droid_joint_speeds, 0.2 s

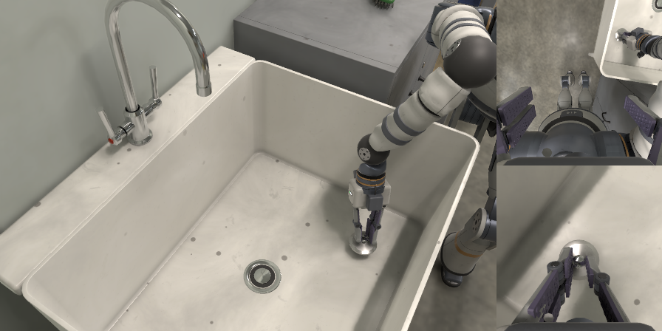R joints 139 -8 -24 117 116 -39 -144, 410 -272 66, 28 16 -95, 47 -88 0, 19. L joints 162 4 101 79 135 109 -93, 279 -32 525, 0 0 -100, 0 -100 0, 120. Torso joints 359. Camera 1073 -297 995, -61 -26 -75, -38 93 -1

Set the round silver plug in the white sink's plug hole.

[-0.05, 0.39, -0.06, -0.57, -0.52, 0.33, 0.88, 1.00, 0.00, 0.00, 0.00, 0.00, 0.00, 0.00, 0.00, 0.00, 0.000]
